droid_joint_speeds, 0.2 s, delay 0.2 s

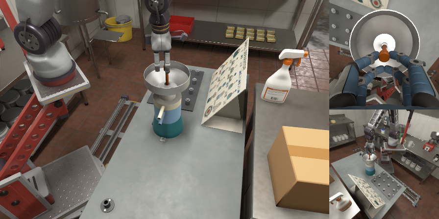R joints 45 20 115 0 45 75, 534 -340 1121, 0 0 -100, -50 -86 0, 18, tips 18 -16 146, 18 17 146, -18 6 142, -18 -6 142. Torso joints 544. Base. Camera 153 -955 1625, 37 60 -71, 83 -55 -3

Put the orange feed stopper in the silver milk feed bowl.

[0.00, -0.01, 0.00, 0.00, 0.01, 0.00, 0.97, 0.000, -0.059, 0.024, 0.000, 0.090, 0.037, 0.000, 0.034, 0.019, 0.000, -0.030, 0.016, 0.000, 0.000, 0.000, 0.00]
